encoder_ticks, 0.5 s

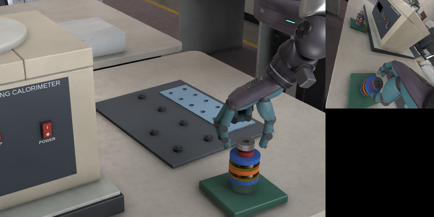R joints -57 57 -8 80 -41 49 115, 496 373 128, 0 0 -100, 83 -56 0, 52, tips 15 13 124, 23 80 125, 6 80 125, -10 41 61, -21 40 56. Torso joints 727. Base. Camera 1063 1104 631, -42 -80 -43, -88 47 -1
1400,2691,1956,2953,1578,2610,3362,52,15,13,124,23,80,125,6,80,125,-10,41,61,-21,40,56,727,0,0,2048

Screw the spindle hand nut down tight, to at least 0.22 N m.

1393,2581,1958,3015,1588,2647,3322,50,15,14,125,23,79,125,7,80,125,-10,41,65,-21,39,59,727,0,0,2048
